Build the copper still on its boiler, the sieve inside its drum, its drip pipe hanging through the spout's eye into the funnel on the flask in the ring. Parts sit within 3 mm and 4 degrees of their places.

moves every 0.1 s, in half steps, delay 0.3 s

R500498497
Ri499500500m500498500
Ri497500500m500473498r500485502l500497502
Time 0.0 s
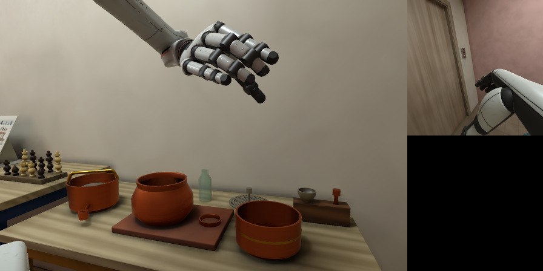C507 R527489366570564468485470406136t521485675i530648677m506649678r482650673l460647646e429434335

R499500498i494500500m501437479r501441491l502469509
Ri493500499m502423446r502416458l509424494
Rm503445439r503430425l510414454
Rm502478457r502470440l506446436
Rr501494471l501487452
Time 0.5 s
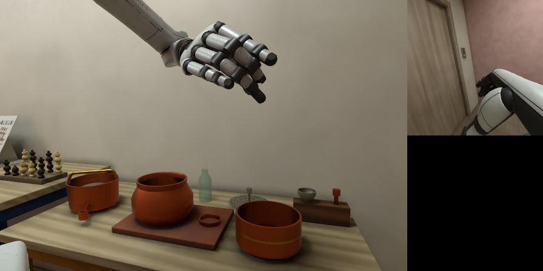C507 R527489366570564468485470406118t521485675i525648677m506599666r483607670l462626654e429434335

Rm500499491r501500495l499502479
Ri500501500m500500494r501500493l501501491
R498500501503496503500t500506501i500496500l501500495
R499504508507488508500t500511501i500490500
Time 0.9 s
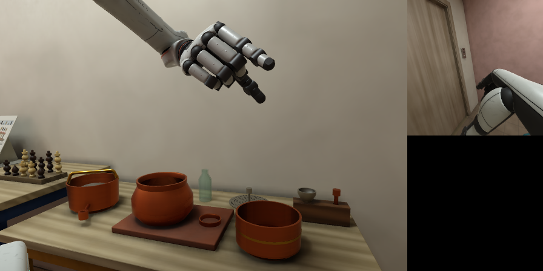C507 R527489366570564468485469406097t521484675i522643678m509562611r485557601l469555591e429434335

R500506516509482511500t500513501i500488500
R501510523513476515500t500513500i500489500
R499512527514472517500t500512500i500488500
R499512527516470518500t499512500i499488500
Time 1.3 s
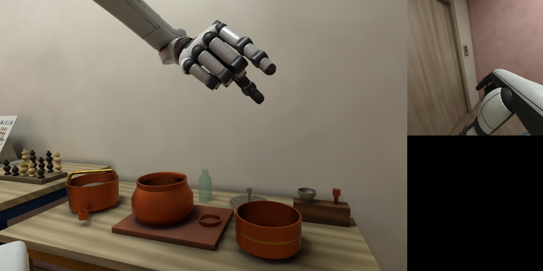C507 R527491369569568475493472404081t522495677i522633678m509562606r486557594l470555585e427433332

R499514527516468518500t499513500i499489500
R499514527517468517500t500512500i500489500
R499514527517470517500t500511500i500488500
R502514527517470517500t500510500i500488500
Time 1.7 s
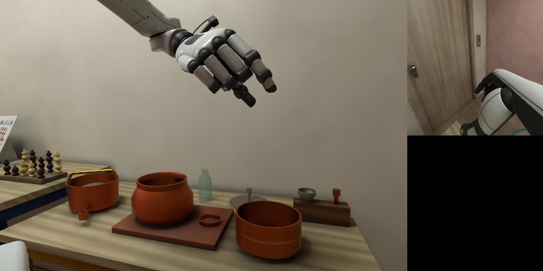C507 R527495376563578497517483403058t521511677i521618678m509562606r486557594l470555584e422431325

R501518528517468517500t500510500i500495500
R501518528519468516500t500510500i500495500
R501518528517468514500t501500500i500495499m500500499r500500499
R501518528517468514500t500501500i500492499m500500496r500500496l501501497
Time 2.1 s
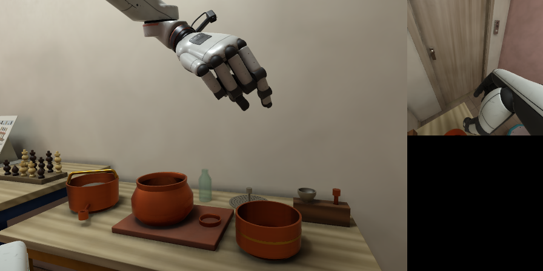C507 R527499384551584520539498408038t521524677i521605678m509562606r486557594l470555584e418430318

R499522530519468513500t500502500i500499500m500500501r499500500l501500500
R499522530518468511500t500505500i500498500m500500501r499500500l501500500
R500526531516468510500t500502500i499502500m500500502r500500502l500500502
R500528534518468508500t500501500l500500501
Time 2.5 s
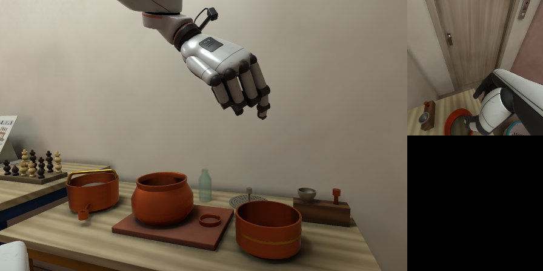C507 R526503392537585538556513418033t521527677i522600678m509562603r486557592l470556583e416429314

R497530537519468507500i500501500
R496532538521468506500
R494536542521468503500
R493538548521468500500
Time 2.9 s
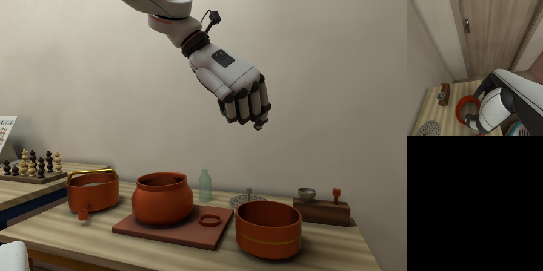C507 R525510400519581556572527436030t521530677i521602678m509562605r486557594l470556585e414429312

R490540550520470499500
R490542553519472494500
R487544556518476490500
R484544556515480490500
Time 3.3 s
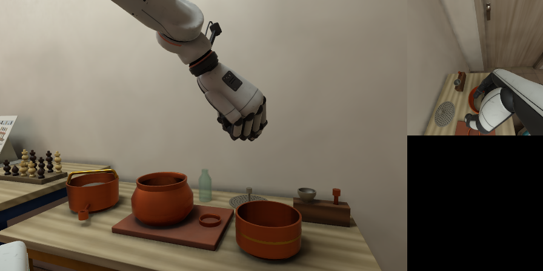C507 R522518414501570571585537463030t521530677i522602678m509562605r486557594l470556585e417429314

R482538552512486490500
R482534550509490489500
R482532550507492489500
R480532551505492488500
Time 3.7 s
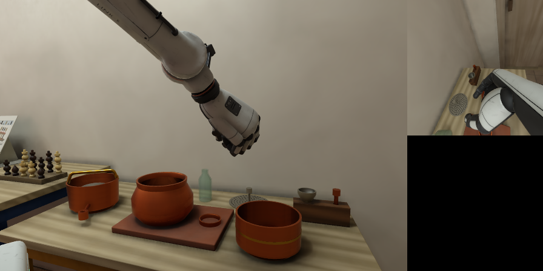C507 R519527426494562578592534480030t521530677i522602678m509562605r486557594l470556585e423430320

R477532556502494487500
R478528551501496489500
R480522541497498490500
R482518537497500490500
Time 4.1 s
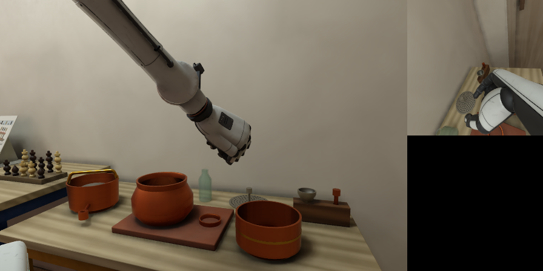C507 R515534438495560580596526487030t521530677i522602678m509562605r486557594l470556585e428432326

R478518545497500490500
R474524559494502490500
R472524569491502487500
R468528570488504486500
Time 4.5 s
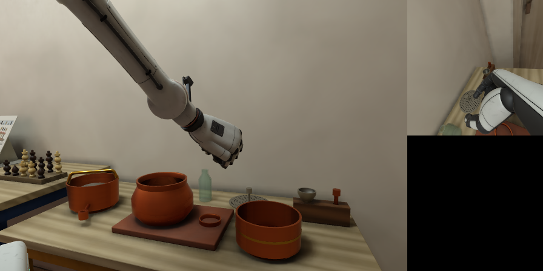C507 R511539447498562578598518488030t521530677i522602678m509562605r486557594l470556585e430434333

R468524570487504488500
R466522571485504489500
R468518564485504492500
R475514548488504495500
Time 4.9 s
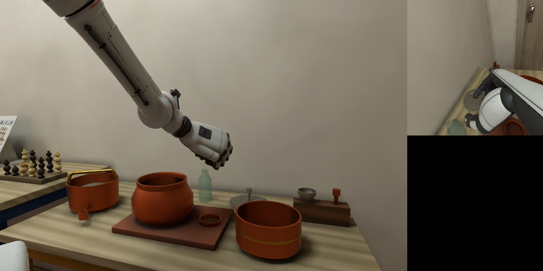C507 R506544460505568573599509485030t521531677i522602678m509562605r486557594l470556585e431437342

R483506530492504497500
R493502511
R498498501
hold
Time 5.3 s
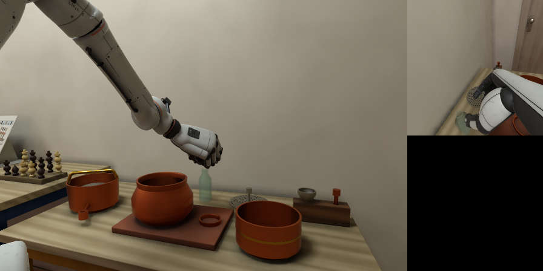C507 R501549473511575565598501482030t521531677i522602678m509562605r486557594l470556585e430442354

hold
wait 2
R500494494
hold
hold
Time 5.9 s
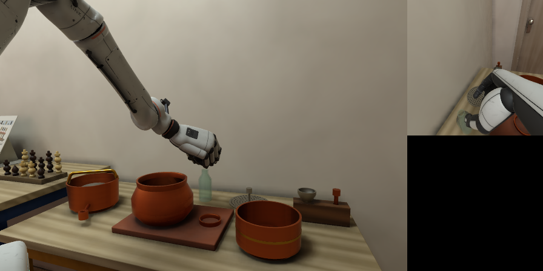C507 R500549474512575565598500481030t521531677i522602678m509562605r486557594l470556585e430443356

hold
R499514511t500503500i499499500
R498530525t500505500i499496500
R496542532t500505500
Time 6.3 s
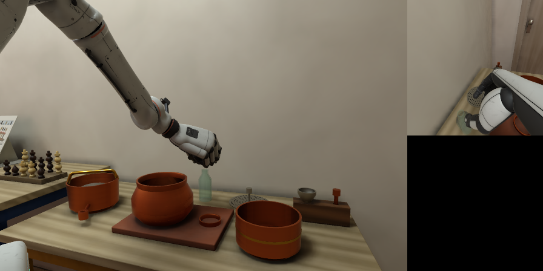C507 R500549474512575565598501481030t521531677i522602678m509562605r486557594l470556585e430443356

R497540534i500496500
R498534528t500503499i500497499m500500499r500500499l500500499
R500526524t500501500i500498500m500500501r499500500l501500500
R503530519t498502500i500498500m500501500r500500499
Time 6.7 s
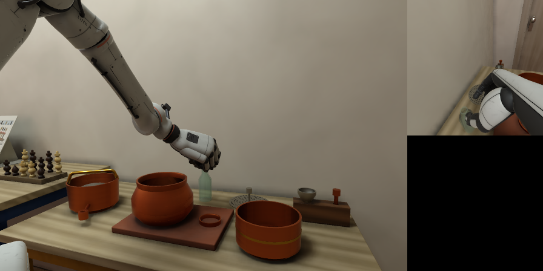C507 R500555478512575565598500481025t521535677i521599678m509561605r486557594l470556585e431447362

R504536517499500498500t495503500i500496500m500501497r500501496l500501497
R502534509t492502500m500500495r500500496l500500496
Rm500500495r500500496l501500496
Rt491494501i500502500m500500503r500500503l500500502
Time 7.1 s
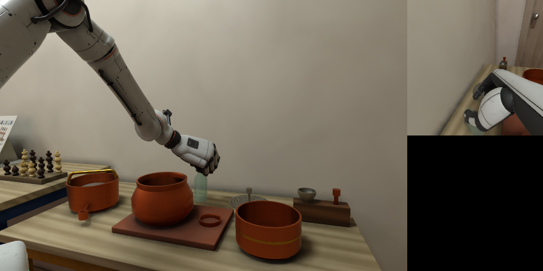C507 R500559485512574566598501481020t530538676i521597678m509561605r486557594l470556584e433452367

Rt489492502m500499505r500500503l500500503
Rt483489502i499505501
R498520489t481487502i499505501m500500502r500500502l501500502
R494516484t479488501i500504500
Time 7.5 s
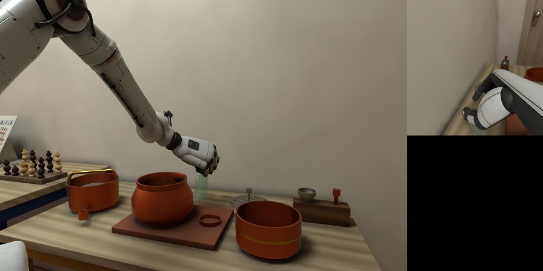C507 R500560487511574567598502481016t535541675i522594678m509562600r486557590l470556581e433453369

R496512483t477492500
R497510484t475498498
R497508484t476500498
R494508484t480501498
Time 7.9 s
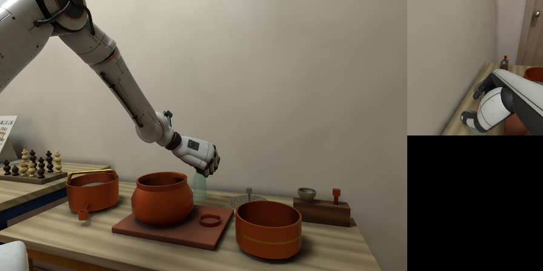C507 R500560485511574567598502481032t532528677i521600678m509561605r486557594l470556585e433452368

R495508485
R493506485t489499499
R490502482t492498499
R489498481t494498500
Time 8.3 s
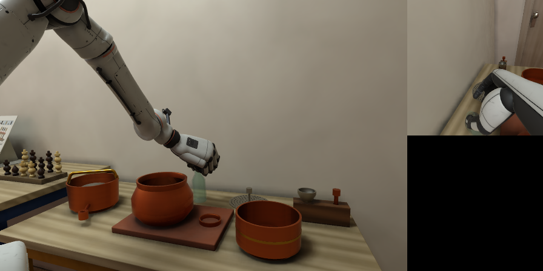C507 R499557482511574566598502481029t515531676i522601678m509561605r486557594l470556585e432450365

R488492476497498497500t496499500
R484486472497496497500t499500500
R482482470499496498500t503500501
R485480473t508501501
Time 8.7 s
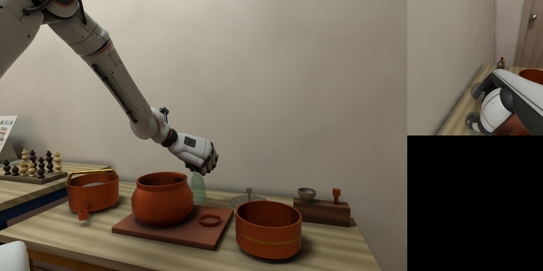C507 R497557480512575565598501481030t512530676i522601678m509561605r486557594l470556585e431448363

R490486482t510502501
hold
hold
hold
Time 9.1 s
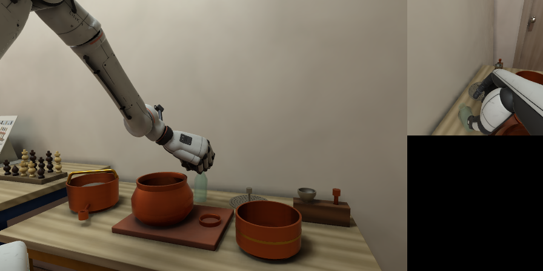C507 R494553474511575565599500483030t515530677i522601678m509561605r486557594l470556585e428444357

R500498497500498500500
hold
R500496497500500500500
hold
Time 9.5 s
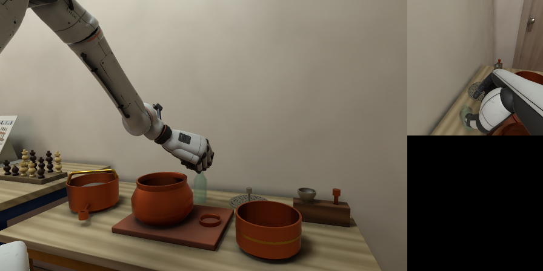C507 R494553474511575565599500483029t521531677i522601678m509561605r486557594l470556585e428444357

hold
hold
hold
hold
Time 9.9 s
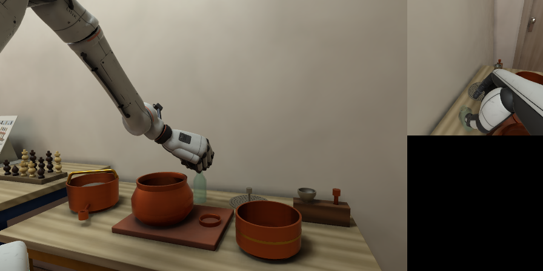C507 R494553474511576565599500484029t521531677i522601678m509561605r486557594l470556585e428443357

hold
hold
hold
hold
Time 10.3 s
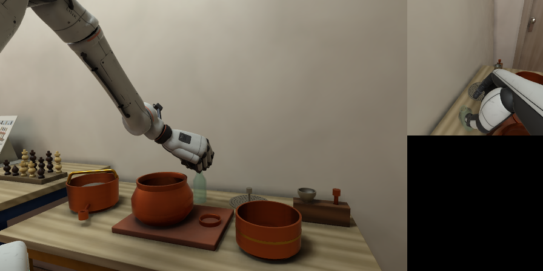C507 R494553474511576565599500484029t521531677i522601678m509561605r486557594l470556585e428443357

R503514513t501503500i500499500
R505530527
R505534530t501506499i500496499m500500498r500500497l500500498
R504528526t500503500i499499500m499501500r500500499l500499500
R503524521t500502500
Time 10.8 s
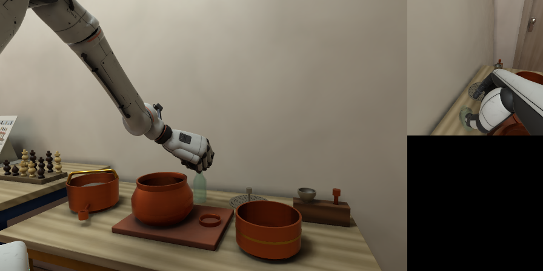C507 R494554475511576565599500484028t521532677i522601678m509561605r486557594l470556585e429444358

R503524519t500504499i500497500m500500498r500500498l500500498
R501512510t500500499i500501500m500500501r500500501l500501500
Rt500503499i500497499m500500499r499500500l500501499
R500496497t500497501i500499500m500500502r500500502l501500502
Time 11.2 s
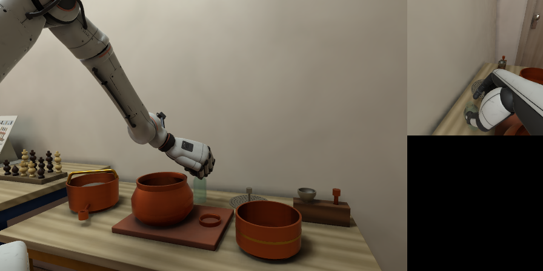C507 R495561481510576564599500484023t521537677i521600678m509562605r486557593l470555584e431450366

Rt500500501i500498500l501500500
Rt500502500i500497500m500500497r500501497l501500497
Rt500505499i500496499m500500495r500500496
Rt500504500i500497500m500500501r500500501l500500501
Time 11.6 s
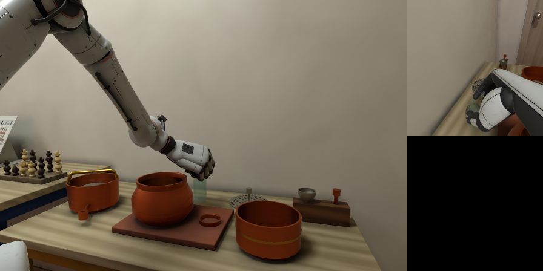C507 R495563483511576565599500484021t521538676i522598678m509561604r486557593l470556584e431452368

Ri500498501
Rt500502501
Rt500504500i500496500
Rt500505500i500494500
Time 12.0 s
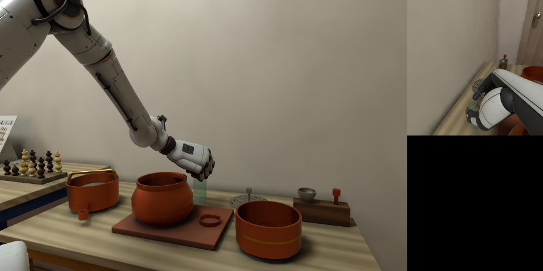C507 R495563483511576565599500484016t522541676i522595677m509561603r486557592l470556583e431452368

Rt500505500
Rt500504500i500495500
Rt500502499i500497499
Rt500508497i501491497m500500498r500500497l500500498
